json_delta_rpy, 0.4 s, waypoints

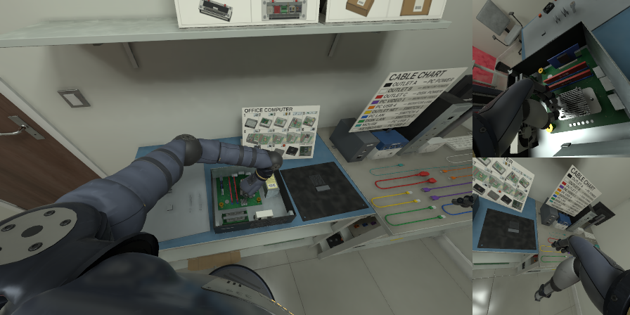R 411 -410 374, 0 0 -100, 100 0 0, 96, tips 15 -12 123, 21 106 124, 4 106 125, -13 107 122, -28 104 102. L 477 101 64, 11 -11 -99, 68 -72 16, 12, tips 17 -33 123, 24 -60 125, 6 -60 125, -10 -41 56, -22 -42 51. Base. Camera 123 28 727, 60 24 -76, 37 -93 0

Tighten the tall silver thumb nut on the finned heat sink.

{"right": {"position": {"x": -0.5, "y": 0.4, "z": 0.2}}, "left": {"position": {"x": -1.5, "y": 0.3, "z": 0.0}, "rotation": {"roll": -2.9, "pitch": -2.9, "yaw": 44.7}, "grip": 0.20, "thumb": {"thumb_x": 0.0, "thumb_y": 3.5, "thumb_z": 0.0}, "index": {"index_x": 0.0, "index_y": -4.5, "index_z": 0.0}, "middle": {"middle_x": 0.0, "middle_y": -3.5, "middle_z": 0.0}, "ring": {"ring_x": -0.2, "ring_y": 0.6, "ring_z": 0.1}, "little": {"little_x": 0.7, "little_y": 0.8, "little_z": 0.6}}}
